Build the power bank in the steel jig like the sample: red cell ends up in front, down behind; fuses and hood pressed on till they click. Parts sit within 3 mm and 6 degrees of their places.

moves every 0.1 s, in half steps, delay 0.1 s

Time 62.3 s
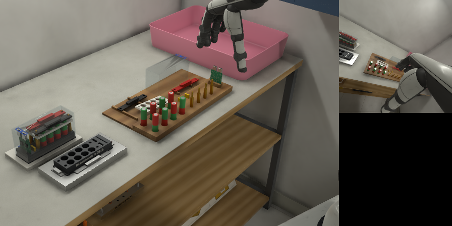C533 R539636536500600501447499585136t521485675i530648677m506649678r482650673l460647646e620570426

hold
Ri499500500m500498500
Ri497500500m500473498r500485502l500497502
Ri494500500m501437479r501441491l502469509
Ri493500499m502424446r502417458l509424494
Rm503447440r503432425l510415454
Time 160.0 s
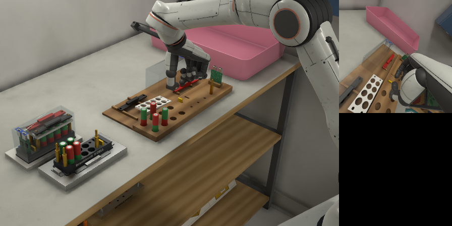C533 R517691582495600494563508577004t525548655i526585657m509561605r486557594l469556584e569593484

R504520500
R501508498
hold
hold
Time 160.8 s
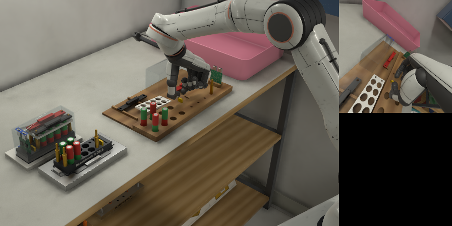C533 R517698582495600495565507576004t525548655i526585657m509561605r486557594l469556584e568595486

R503512499
hold
hold
R500498500
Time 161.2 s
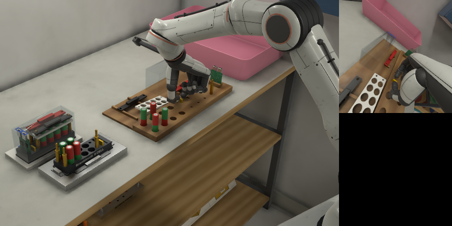C533 R517700582495600495565507576004t525548655i526585657m509561605r486557594l469556584e567595486

Rt500505500i500495500
hold
Ri500495500
Rt500503500i501495500
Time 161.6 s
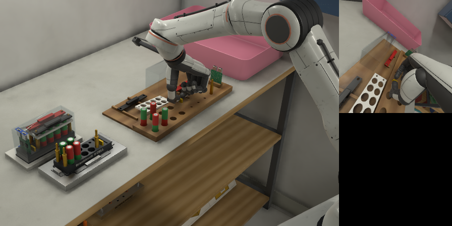C533 R517701582495600495565507576000t525553655i526581657m509561605r486557594l469556584e567596486

R503498499t500503500i501495500
Rt500504500i501495500
Rt500504500i500496500
Rt500501499i500499499
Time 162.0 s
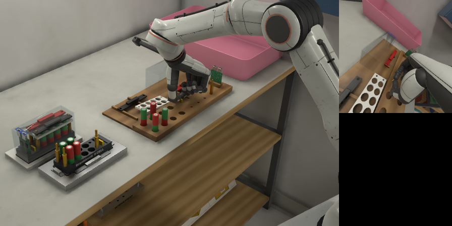C533 R517700582495600495565507576000t525556655i527577657m509561605r486557594l469556584e567596486

Rt500502497i500496497m500500496r500501497l501500497
Rm500499495r500500496l501501496
Rt500504498m500500495r500500496
Rm500500495r500500496l501501496
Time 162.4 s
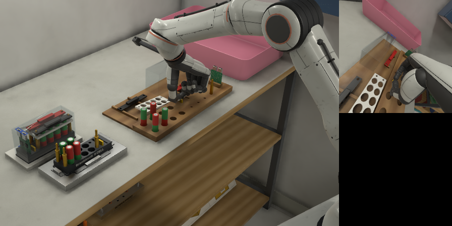C533 R517700582495600495565507576000t524555654i526576656m509561601r486557590l470556581e567596486

Rm500500495r500500496
Rm500500496r500501496l500501497
Rm500500496r500501496l500501497
R503492499
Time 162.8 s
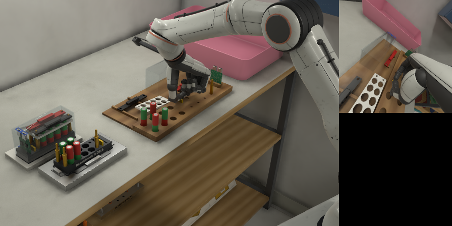C533 R517700582495600495565507576000t524555654i526576657m509561595r486558586l470558577e567596486

R503482499m500501497r500501497l500501498
R499464497
R496450494m500502498r499502498
R483444479
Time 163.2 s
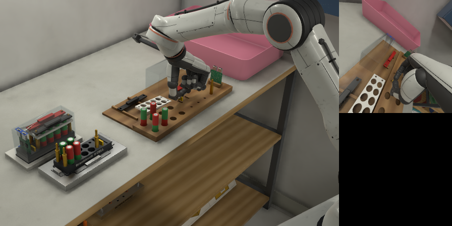C533 R517695582495600495565507576000t524555654i526576657m509562592r486559582l469559574e568594484

R462448458
R444456439
R434466428500500500500
R429474424
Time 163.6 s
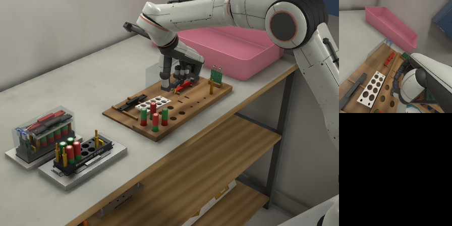C533 R508685572495600496565507576000t524555654i526576657m509564591r485560582l469559574e566591478

R427482423
R427486425
R427490423
R429492424
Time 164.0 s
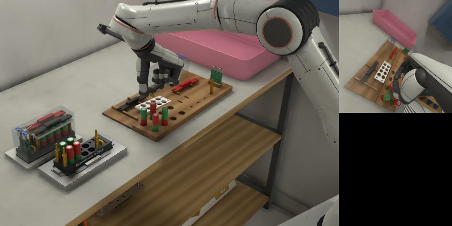C533 R491681556495600496565506576000t524555654i526576657m509564591r485560582l469559574e559593472

R427496423
R428500426
R427506423499498502500
R427510423
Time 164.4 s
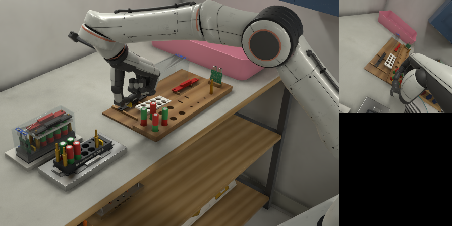C533 R475681539495600496565506576000t524555654i526576657m509564591r485560582l469559574e550598467

R430516426499500502500
R438524432
R450532446
R469532466
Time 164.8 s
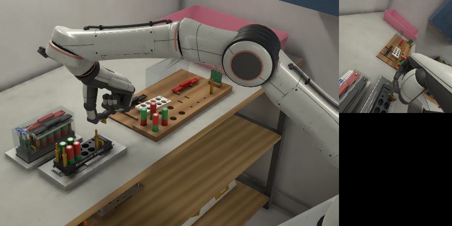C533 R460686523495600496565506576000t524555654i526576657m509564591r485560582l469559574e541607463

R487528485
R499518497
hold
hold
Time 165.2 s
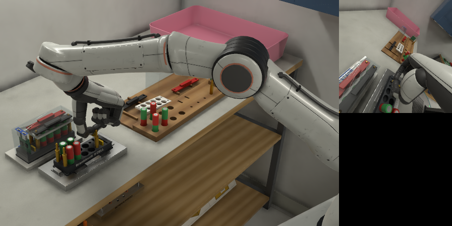C533 R457692520495600496565507576000t524555654i526576657m509564591r485560582l469559574e540609462

R503496499
hold
R502500501499502502500
R501504503497508501500
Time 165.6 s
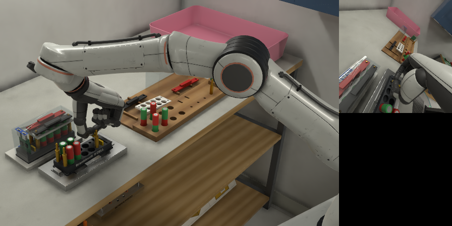C533 R456691520494600496565507575000t524555654i526576657m509564591r485560582l469559574e540609462

R501508503497508501500
R502510501498504499500
R503506499
R503506499
